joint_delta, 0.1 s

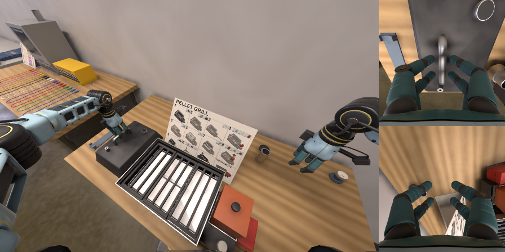R joints 106 96 -102 125 -90 94 75, 352 -389 244, 0 0 -100, -70 72 0, 34, tips 19 -25 131, 19 25 131, -19 24 131, -19 -24 131. L joints 83 44 -98 56 -87 76 -108, 581 372 126, 0 0 -100, -51 -86 0, 26, tips 19 22 131, 19 -21 131, -19 -21 131, -19 21 131. Torso joints 721. Base. Head 0 47. Camera 133 0 661, 68 0 -73, 0 -100 0

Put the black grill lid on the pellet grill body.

Ri500500500m500500500r500500500 L474486496477499470493501t500500500i500499500m500499500r500501500 B500500500
